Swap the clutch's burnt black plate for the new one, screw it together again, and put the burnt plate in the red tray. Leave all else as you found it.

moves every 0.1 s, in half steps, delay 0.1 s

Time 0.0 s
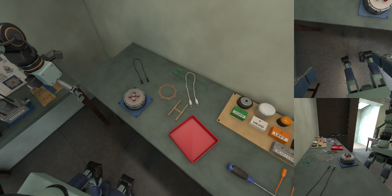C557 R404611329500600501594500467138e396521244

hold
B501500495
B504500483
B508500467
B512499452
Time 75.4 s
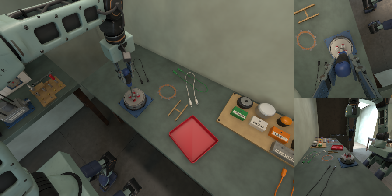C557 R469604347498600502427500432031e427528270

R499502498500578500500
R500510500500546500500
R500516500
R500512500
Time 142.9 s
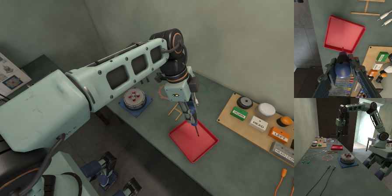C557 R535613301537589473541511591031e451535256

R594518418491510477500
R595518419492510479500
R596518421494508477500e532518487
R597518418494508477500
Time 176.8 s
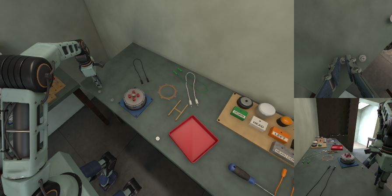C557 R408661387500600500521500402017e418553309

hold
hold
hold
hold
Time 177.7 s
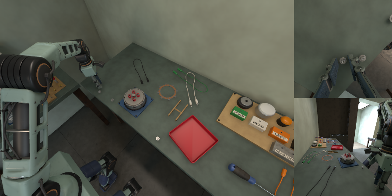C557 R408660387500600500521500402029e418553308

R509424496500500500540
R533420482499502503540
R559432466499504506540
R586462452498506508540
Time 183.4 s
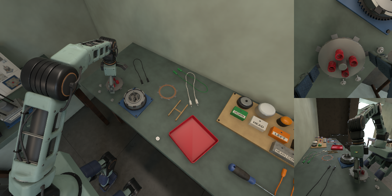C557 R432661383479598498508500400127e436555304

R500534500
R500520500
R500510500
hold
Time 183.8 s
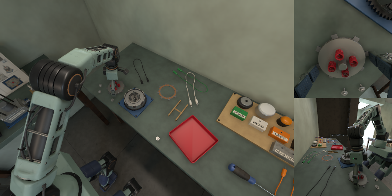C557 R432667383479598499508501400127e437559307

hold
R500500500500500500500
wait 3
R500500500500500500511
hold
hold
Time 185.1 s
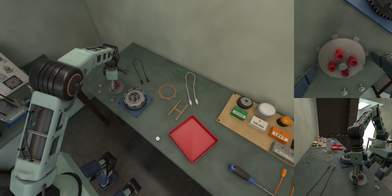C557 R432667383480598499508500400138e437559307

R507454493
R519438485
R543436463
R568446443
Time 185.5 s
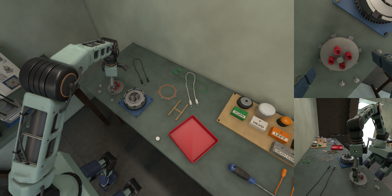C557 R435657380479598499508500400138e437555303

R581460431
R585472429
R586482428
R586488428
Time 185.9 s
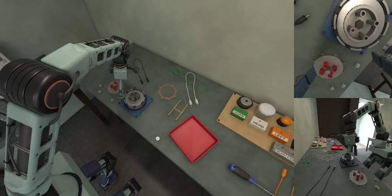C557 R452649365479598499508500400138e441546291

R571500438
R553512453
R529520475
R510522490
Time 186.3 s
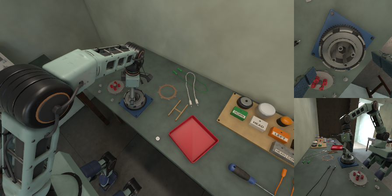C557 R465649354479598499507500400138e446543284

R500516500
hold
R500500500500502500500
hold
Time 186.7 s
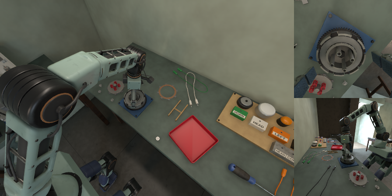C557 R467652352479598498507500400138e447544284

R500502500
R500510500
R500518500e511508502
R501522502
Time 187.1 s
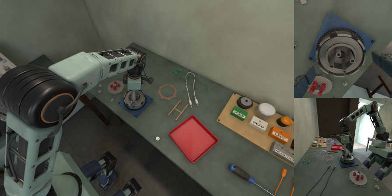C557 R467653352479598498507500400138e447544284

R501520502
R498514501
hold
hold
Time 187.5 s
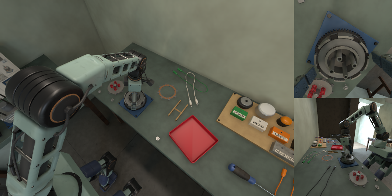C557 R466657353479598498507500400138e449546285

R502498499500500500485
hold
R500500500
hold
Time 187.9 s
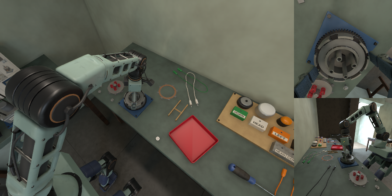C557 R467657353479598498507500400128e449546285

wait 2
R500494500500500500493
R500484500500500500504
R500476500
R500474500
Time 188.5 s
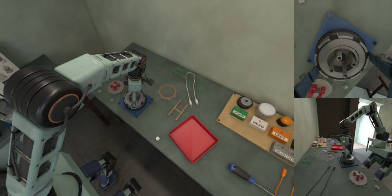C557 R467655353479598498507500400127e448545284

R500472500
R500472500
R500474500
R504474495
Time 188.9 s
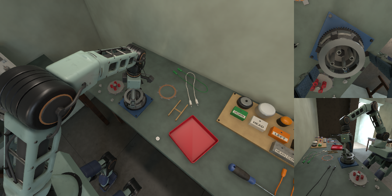C557 R467650352479598498507500400127e447543283

R521472478
R542472459
R561482438
R571494427
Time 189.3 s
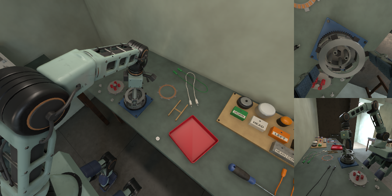C557 R471644348479598499507500400127e447540279

R576500420
R576504423
R567526432
R555552442
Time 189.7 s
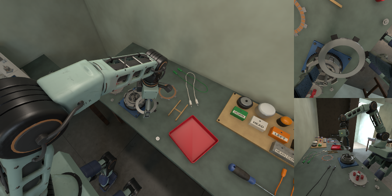C557 R487643331479598499507500400127e451539271

R537576462e538526495
R520586479
R507576493
R502556499
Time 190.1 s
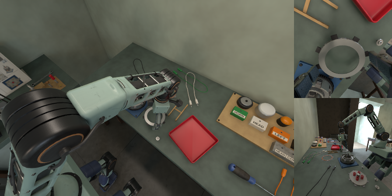C557 R495656322478598498507500400127e458544270

R500536500
R500522500
R500512500
R500504500
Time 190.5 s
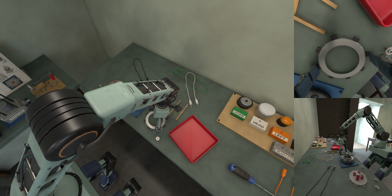C557 R496667322479598498507500400127e461548272

hold
hold
R500500500500500500500
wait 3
R500500500500500500511
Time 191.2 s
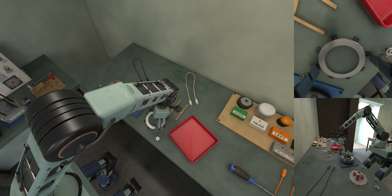C557 R496668321479598499507500400127e461547272

hold
hold
hold
hold
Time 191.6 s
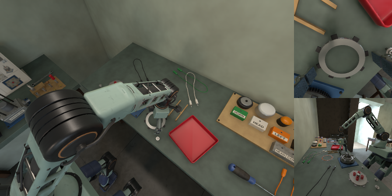C557 R496668321479598499507500400138e461547272

hold
R500492500
R499482498497502499460
R499462491497510495460
R496452481498520490460
R491468460497538478460
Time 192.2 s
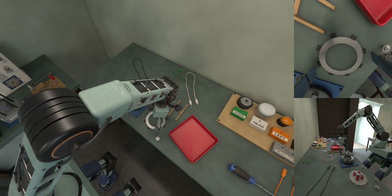C557 R496663321481598498503499400132e459545271

R491492445496552469460
R493506459498542477460
R497512478499524488460
R500512493499508496460
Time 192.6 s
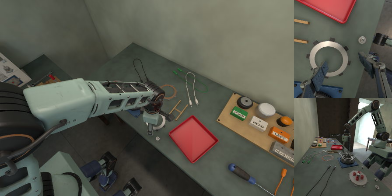C557 R494660312498600500472500404077e445534266

R499504498499502498471
hold
hold
R500508500500498500500
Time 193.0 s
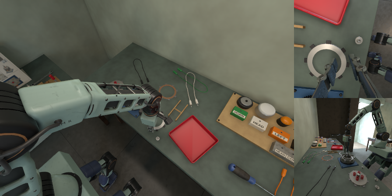C557 R494661311500600500468500405034e444534267

R500514500
R500516500
R500512500
R499508498
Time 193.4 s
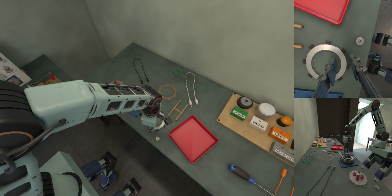C557 R494663311500600500469500405034e445535267

hold
hold
hold
R500502500498500501479
hold
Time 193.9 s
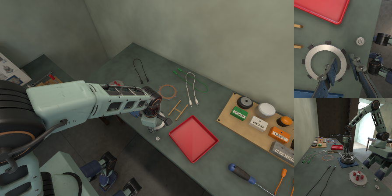C557 R494664310500600500469500405034e446535268

hold
hold
hold
hold
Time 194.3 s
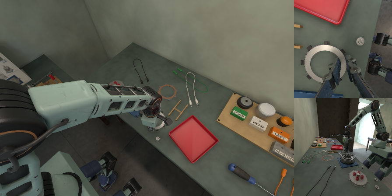C557 R494664310500600499469499405016e446535268

R500500500500500500496
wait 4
R500494500
R500490500
R500486500
R502486499
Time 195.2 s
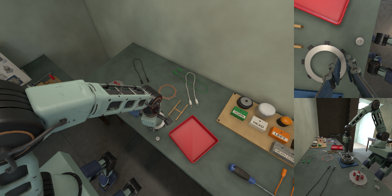C557 R493663310500600499469499405015e445535268

hold
R500498500
hold
hold
R500486500
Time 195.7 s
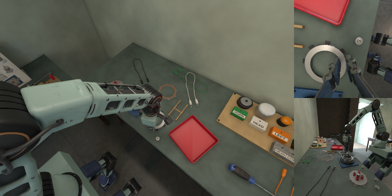C557 R494662310500600499469499405015e445534267

R502470503
R508456519
R517450539
R526466562498500501500
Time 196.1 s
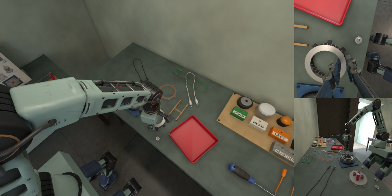C557 R494656312500600499469499405015e443533266

R533490582
R537504589498500501500
R538502590497502499500
R537500589
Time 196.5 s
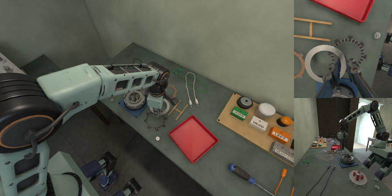C557 R501652328499600497469497405015e448540275

R537500589500500500500
R537500589500500500500
R536506587500502500500
R528530565499502498500
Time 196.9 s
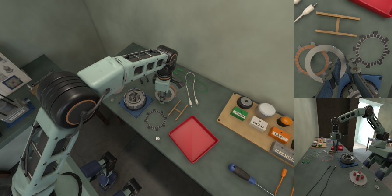C557 R510652347498600495468495405015e456554289

R519550541
R510550522
R505534507e511516502
R503516501
